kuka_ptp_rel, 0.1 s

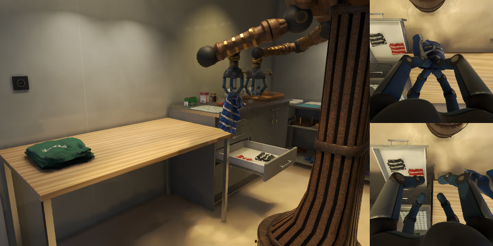R joints 54 82 -104 128 75 -83 31, 521 -184 1109, 0 -1 -100, 70 71 0, 54, tips 0 -37 179, 37 0 179, 0 37 179, -37 0 179. L joints 36 69 -91 119 70 -98 36, 551 57 1123, 1 -1 -100, -70 71 -1, 8, tips 0 16 174, 15 1 173, 0 -12 172, -15 0 173. Torso joints 544. Base. Camera -432 1523 1319, 68 -70 -22, -72 -70 0

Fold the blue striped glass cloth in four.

R: PTP_REL {A1 -0.05, A2 -0.01, A3 0.00, A4 -0.11, A5 0.03, A6 0.01, A7 -0.06}
L: PTP_REL {A1 0.00, A2 -0.01, A3 0.00, A4 -0.10, A5 0.01, A6 0.03, A7 -0.09}
L: GRIP(0.0)
SET_base({forward 0.6, left 3.2, turn_left -0.02})
